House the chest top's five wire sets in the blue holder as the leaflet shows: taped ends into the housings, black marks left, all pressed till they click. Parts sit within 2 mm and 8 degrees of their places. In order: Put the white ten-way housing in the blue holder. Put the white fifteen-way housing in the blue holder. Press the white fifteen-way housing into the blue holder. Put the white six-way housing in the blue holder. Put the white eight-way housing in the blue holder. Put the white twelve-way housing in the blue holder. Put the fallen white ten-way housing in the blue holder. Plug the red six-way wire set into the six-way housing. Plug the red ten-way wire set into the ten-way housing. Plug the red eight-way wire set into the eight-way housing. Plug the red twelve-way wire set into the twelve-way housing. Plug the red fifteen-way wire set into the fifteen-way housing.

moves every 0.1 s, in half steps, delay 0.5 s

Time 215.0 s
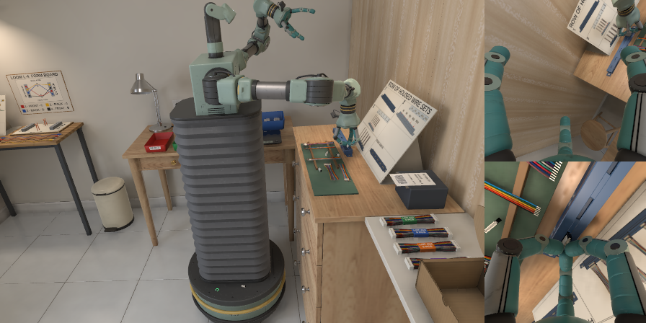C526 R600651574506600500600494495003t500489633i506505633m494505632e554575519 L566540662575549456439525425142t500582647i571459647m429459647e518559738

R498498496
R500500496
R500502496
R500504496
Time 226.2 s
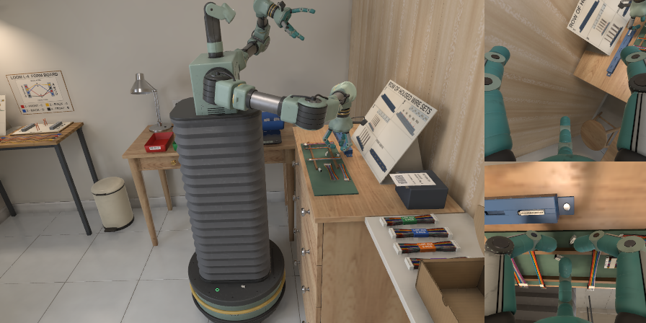C526 R587650565499600507441505419026t500479633i518510633m482510633e545588504 L566540662575549456439525425142t500582647i571459647m429459647e518558738

R498498496495604507500t500506497i492495495m508495495
R496498497495604505500t500500502i501501503m499500503e501528512
R496498497495606505500t500502500i497498499m503498499
R496498497493606505500t500507496i490495494m510495494
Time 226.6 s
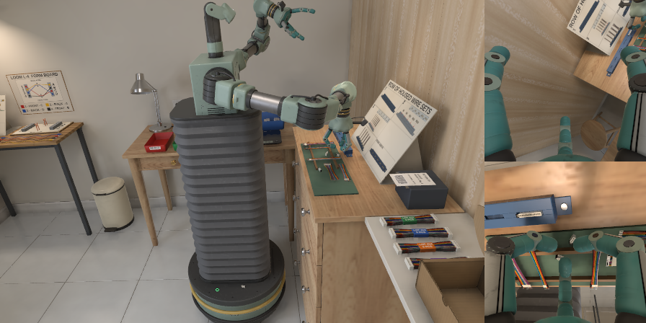C526 R587650565499600507432504427023t500481633i517510633m483510632e545588504 L566540662575549456439525425142t500582647i571459647m429459647e518558738

R496498497493606505500t500499501i502501502m498501502
R498498496493606505500
R498498496494606503500i507504505
R498498498494606503500t500498502m497502502
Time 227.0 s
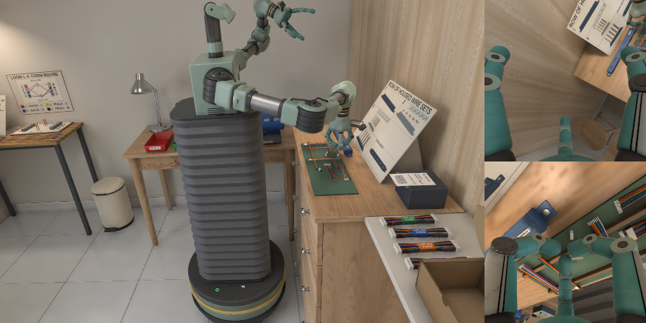C526 R587650565498600505404499474010t500486630i510506629m489506629e545592506 L566540662575549456439525425142t500582647i571459647m429459647e518558738

R496498497494606501500e503508510
R496498497492606501500e505496507
R496500497492606501500e507486505
R496498497492604501500
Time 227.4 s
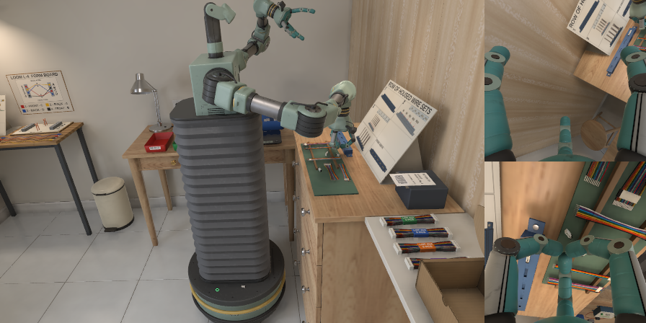C526 R587650564498600502405497531009t500486631i510506631m490506630e545595507 L566540662575549456439525425142t500582647i571459647m429459647e518559738

R498498498492604499500e507490507
R498498496492606499500
R498498496492606497500e507492507
R496498497492606497500
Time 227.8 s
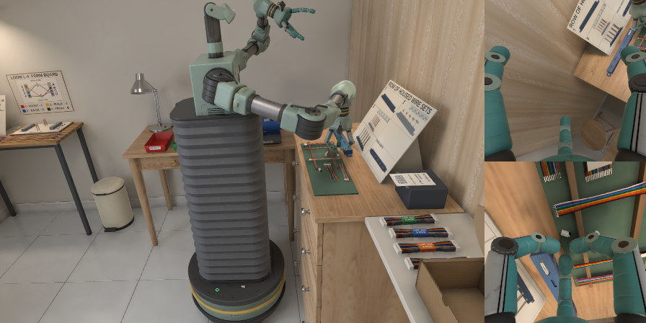C526 R587650564497600500437498578015t500484633i513508633m487507632e546597508 L566540662575549456439525425142t500582647i571459647m429459647e518559738

R496498497492606497500e505492505
R496498497494600497500
R498498498496574497500
hold
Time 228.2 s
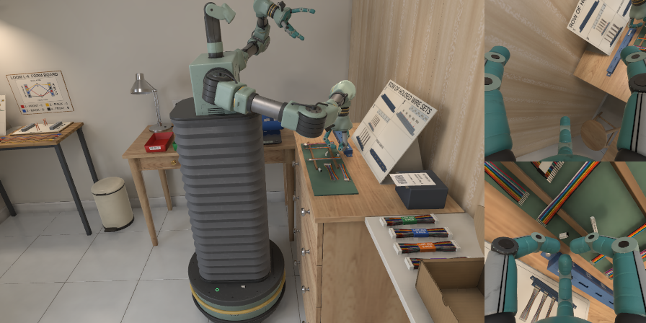C526 R586650564496600497489502599015t500484633i513508633m487507632e546596509 L566540662575549456439525425142t500582647i571459647m429459647e518559738

hold
hold
hold
R496498499500500500500
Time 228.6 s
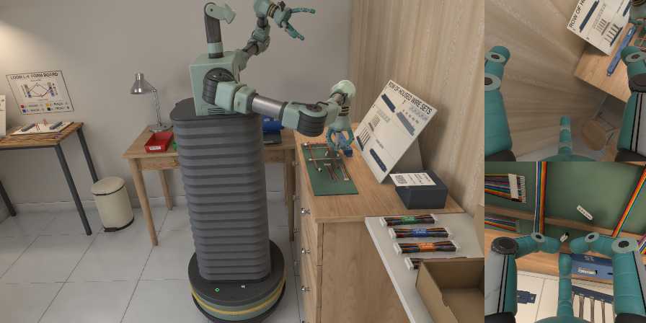C526 R586650563496600495545506589015t500484633i513508633m487507632e547595510 L566540662575549456439525425142t500582647i571459647m429459647e519559738

hold
hold
R498510498
R498522498
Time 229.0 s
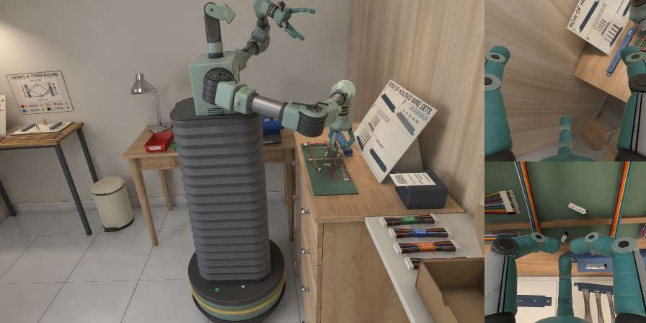C526 R586650563496600495560507579015t500484633i513508633m487507632e547596510 L566540662575549456439525425142t500582647i571459647m429459647e518559738

R498528498
R498526498
R498522498
R498518498
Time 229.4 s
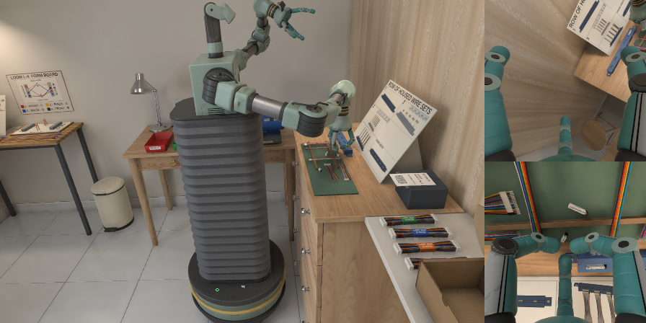C526 R586650563496600495561507579015t500484633i513508633m487507632e547596510 L566540662575549456439525425142t500582647i571459647m429459647e518559738

R498512498
hold
hold
hold
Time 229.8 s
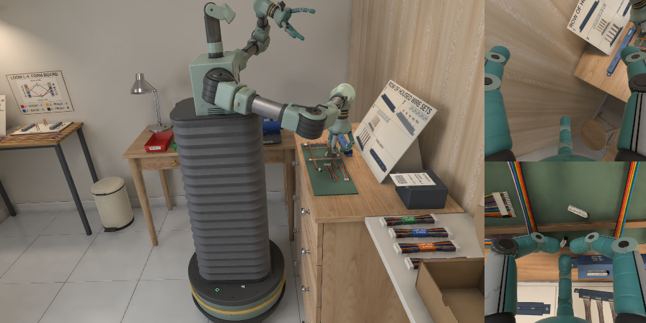C526 R586654563496600495560507579015t500484633i513508633m487507632e546598510 L566540662575549456439525425142t500582647i571459647m429459647e518559738

hold
Rt500506500i496498500m504498501
hold
Ri495497500m504498500
